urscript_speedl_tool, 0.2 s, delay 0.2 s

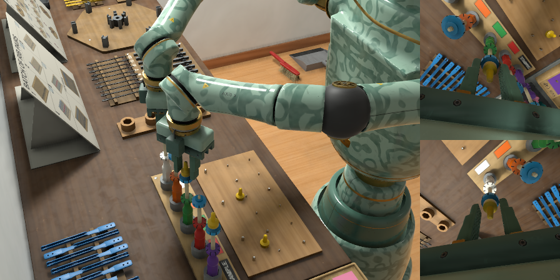R -109 733 878, 0 100 0, -4 0 -100, 31. L -50 737 739, -1 100 0, 85 0 -53, 31. Base. Camera 1706, 0 66 75, 100 0 0

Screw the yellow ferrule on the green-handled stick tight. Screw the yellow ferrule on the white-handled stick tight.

speedl(in_tool([0.000, 0.000, 0.000, 0.00, 0.00, 0.00]), a=5) # right
rq_move(183) # right
speedl(in_tool([0.000, 0.000, 0.000, 0.00, 0.00, 0.00]), a=5) # left
rq_move(184) # left
set_base([0.000, 0.000, 0.00])
